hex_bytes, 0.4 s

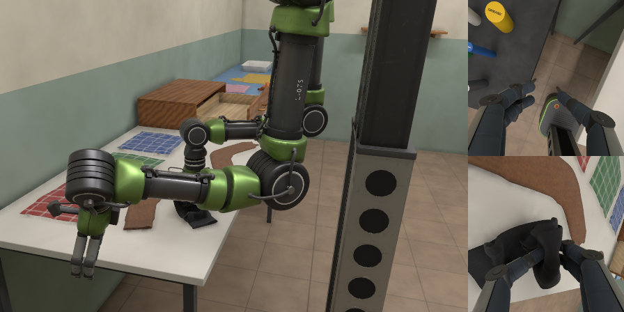R -127 570 1113, -21 80 56, -28 -59 75, 7, tips 0 -10 141, 12 14 146, -12 14 146. L -271 492 644, -21 98 -1, -3 0 100, 34, tips 0 26 145, 12 -25 147, -12 -25 147. Base. Camera 642, 1 37 93, 100 -3 0

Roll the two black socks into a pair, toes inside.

8067C27DB530806805FFF800800800800800800800800800800800800800800800BAE800800800800800800800800800800800800
